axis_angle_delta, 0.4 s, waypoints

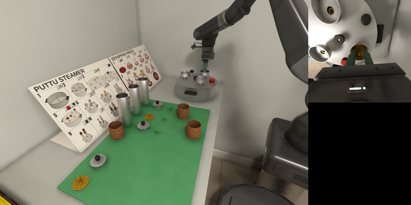R 568 -349 137, 0 0 -100, 22 -97 0, 24. Base. Camera 254 604 468, 53 -68 -50, -80 -59 -4

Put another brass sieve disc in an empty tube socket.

position: 0.3 1.4 4.6
base: 0.0 0.0 0.0
